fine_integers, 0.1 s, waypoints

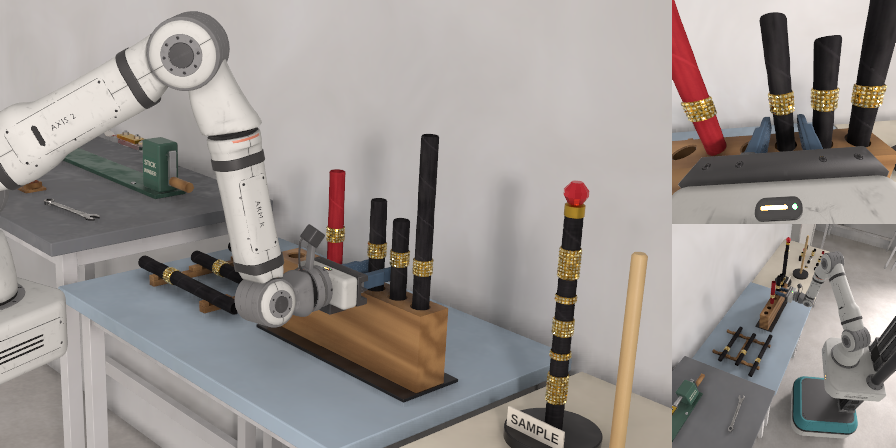R 474 -466 159, 95 -30 0, -30 -95 0, 37. Camera -929 -1235 720, 82 50 -29, 53 -85 3
47423,-46552,15895,20587,-3150,20547,3706

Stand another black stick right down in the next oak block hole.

42551,-43718,17109,20683,-3036,20460,3705
